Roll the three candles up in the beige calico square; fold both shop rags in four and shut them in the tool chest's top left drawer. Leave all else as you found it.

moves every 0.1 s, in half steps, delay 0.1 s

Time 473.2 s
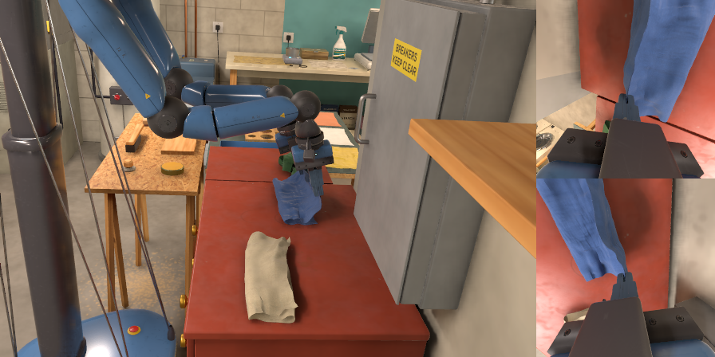C524 R538635534524597501597476507002e446587522 L532641583536593502407536495002e436588608

R454482497500502502500 L460470499499500512500
R452482497500502502500 L458472499499500512500
R450486498500502502500 L456478497501500510500
R450490498500502504500 L456482497501500510500
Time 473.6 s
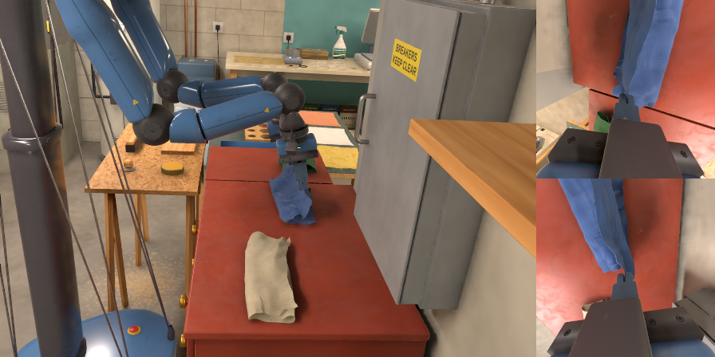C524 R526631533523597501597477505002e436593521 L522634583527596501404527495002e432590609

R448496496500500506500 L454490497499500510500
R448500496 L452496497499500510500
R448500498498500504500 L450498498501500508500
R448502498498500506500 L450500498501500508500
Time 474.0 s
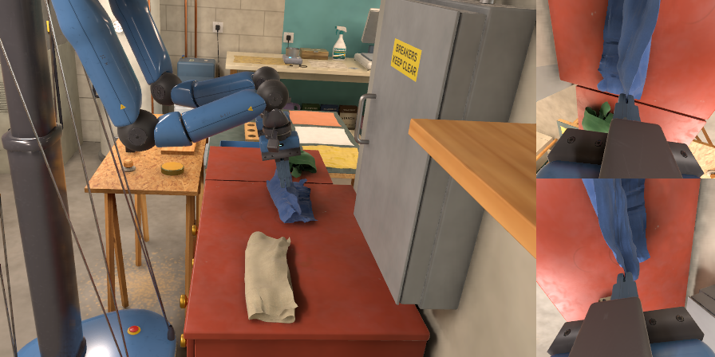C524 R516631532520598501598480505002e430595520 L513633583521598501402521495002e428592609

R448506498500500506500 L450504498499500508500
R450508498500500506500 L452506497499500508500
R452514497498500506500 L454512497501500508500
R454520497498500506500 L456516497501500508500
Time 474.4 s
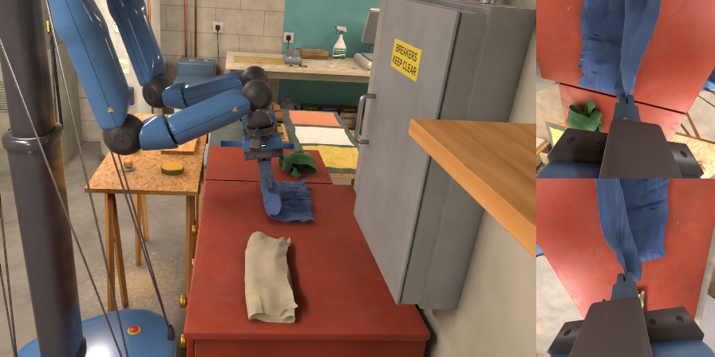C524 R503633532515599500599485505002e419599519 L501634582515599501401515495002e421596611

R454526497500500506500 L458522497500500506500
R456528497500500506500 L460524497498500506500
R456528497500500506500 L458526499498500506500
R456528497500500506500 L458524499500500506500
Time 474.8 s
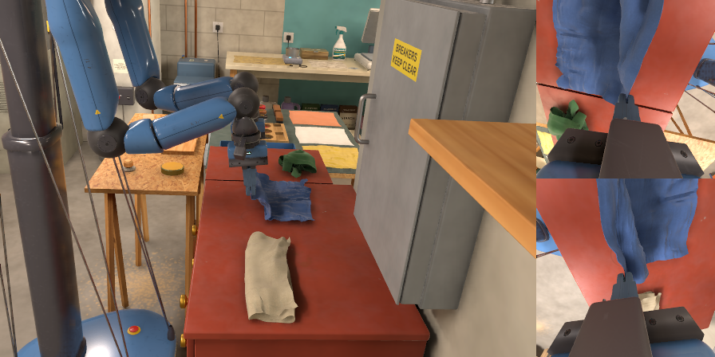C524 R495638531511599500599489505002e413600518 L493639581511599500401511495002e416597613

R462526499500500506500 L464522499500500506500
R468522498498500504500 L470518498500500506500
R476516498 L478514498
R486510499500500502500 L486508499
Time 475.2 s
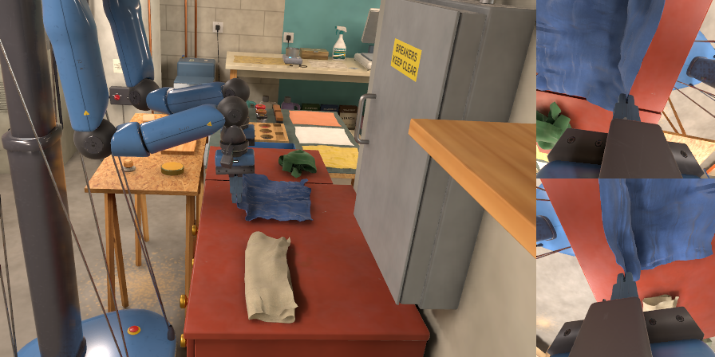C524 R486643531508600500600492505002e404601517 L485644581507600501400507495002e410599615

L494504500
hold
hold
hold
R496502500 L496500500
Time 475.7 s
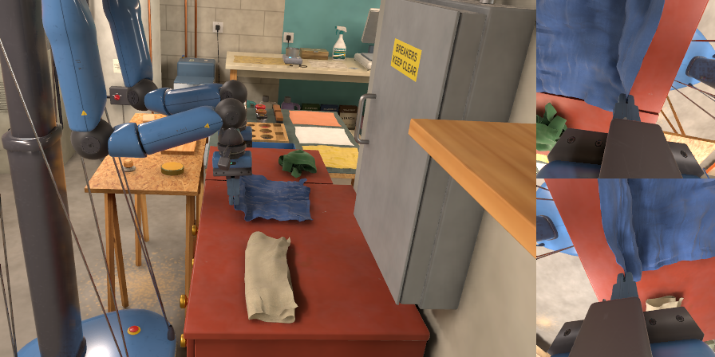C524 R485644531507600500600493505002e404601517 L484644581507600501400507495002e409599615

R490504499 L492504499
R484506497 L484508499
R480510497500500498500 L476510500
R474514498 L470512498500500498500
